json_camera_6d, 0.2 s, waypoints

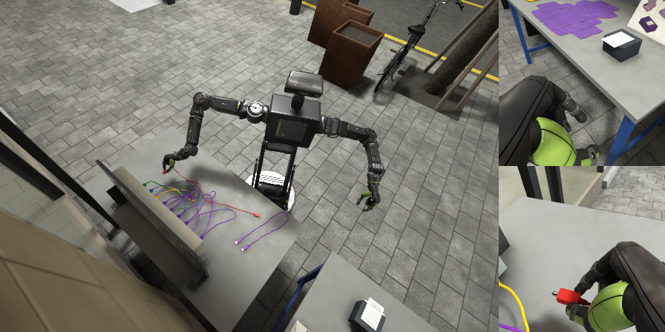R -506 23 1405, -40 85 35, -81 -50 29, 3, tips 16 34 124, 16 59 125, 7 45 62, -10 43 56, -22 42 51. L 624 225 1277, -56 70 45, -54 -71 45, 18, tips 15 -24 124, 15 -70 125, 7 -43 74, -10 -41 66, -21 -39 59. Base. Camera 1310, 8 -56 -82
{"right": {"position": [-0.506, 0.023, 1.405], "rotation": [-0.419, 0.166, -0.892, -0.815, -0.503, 0.289], "gripper": 0.003, "thumb": [0.016, 0.034, 0.124], "index": [0.016, 0.059, 0.125], "middle": [0.007, 0.045, 0.062], "ring": [-0.010, 0.043, 0.056], "little": [-0.022, 0.042, 0.051]}, "left": {"position": [0.624, 0.225, 1.277], "rotation": [-0.631, -0.006, -0.776, -0.540, -0.715, 0.445], "gripper": 0.018, "thumb": [0.015, -0.024, 0.124], "index": [0.015, -0.070, 0.125], "middle": [0.007, -0.043, 0.074], "ring": [-0.010, -0.041, 0.066], "little": [-0.021, -0.039, 0.059]}, "base": [0.000, 0.000, 0.000]}

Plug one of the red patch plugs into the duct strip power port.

{"right": {"position": [-0.526, 0.061, 1.383], "rotation": [-0.412, 0.170, -0.895, -0.820, -0.496, 0.284], "gripper": 0.000, "thumb": [0.017, 0.048, 0.120], "index": [0.018, 0.045, 0.120], "middle": [0.007, 0.045, 0.063], "ring": [-0.011, 0.043, 0.056], "little": [-0.022, 0.042, 0.051]}, "left": {"position": [0.624, 0.224, 1.278], "rotation": [-0.628, -0.007, -0.778, -0.544, -0.711, 0.446], "gripper": 0.018, "thumb": [0.015, -0.024, 0.124], "index": [0.015, -0.070, 0.125], "middle": [0.007, -0.043, 0.074], "ring": [-0.010, -0.041, 0.066], "little": [-0.022, -0.039, 0.059]}, "base": [0.000, 0.001, 0.000]}
